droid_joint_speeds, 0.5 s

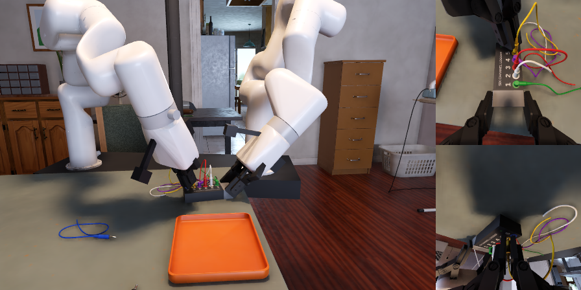R joints 42 43 1 75 25 71 65, 456 158 856, -36 22 -90, -53 -85 0, 6. L joints 71 -24 -80 156 48 29 -124, 421 261 831, 22 -67 -71, -95 -31 0, 44. Camera 1050 296 1074, -97 -11 -24, -11 99 -1

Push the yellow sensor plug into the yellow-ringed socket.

[0.00, 0.01, 0.00, -0.01, 0.00, 0.01, 0.00, 1.00, 0.00, 0.00, 0.00, 0.00, 0.00, 0.00, 0.00, 0.61]
